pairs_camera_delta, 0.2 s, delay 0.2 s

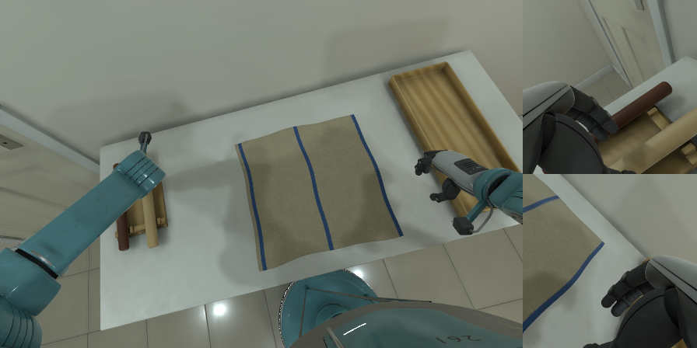R 368 20 572, 10 36 93, -22 -90 37, 46, tips 15 17 124, 21 77 126, 4 77 125. L -315 38 663, 4 13 99, 97 -25 -1, 48, tips 15 -16 124, 21 -78 125, 4 -78 125. Base. Camera 1542, -10 -35 -93

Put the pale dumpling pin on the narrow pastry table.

R: position x=+0 y=+0 z=+0 grip=+1 thumb thumb_x=+0 thumb_y=+0 thumb_z=+0 index index_x=+0 index_y=+1 index_z=+0 middle middle_x=+0 middle_y=+0 middle_z=+0 | L: position x=-6 y=+4 z=+6 rotation rx=+0.1 ry=-1.0 rz=-2.7 grip=+1 thumb thumb_x=+0 thumb_y=+0 thumb_z=+0 index index_x=+0 index_y=+0 index_z=+0 middle middle_x=+0 middle_y=+0 middle_z=+0 | base forward=+0 left=+0 turn_left=+0.0
